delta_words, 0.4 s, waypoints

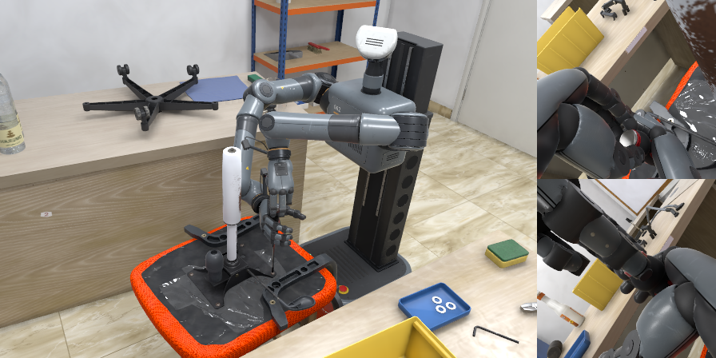R 94 761 961, 88 -1 -47, -47 -1 -88, 67, tips 17 5 123, 27 88 124, 6 89 124, -16 89 121. L 40 720 978, 0 100 -1, -16 1 99, 16, tips 18 -31 123, 25 -64 125, 6 -63 125, -14 -43 57. Camera 1584, 2 54 84, 100 -3 0

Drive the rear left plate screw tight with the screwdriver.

R right 1 near 3 tipaway 0 close 5t500503500i500498501m500497500r500498500 L down 1 tipaway 0 close 15t504463482i498523491m500520489r500500500
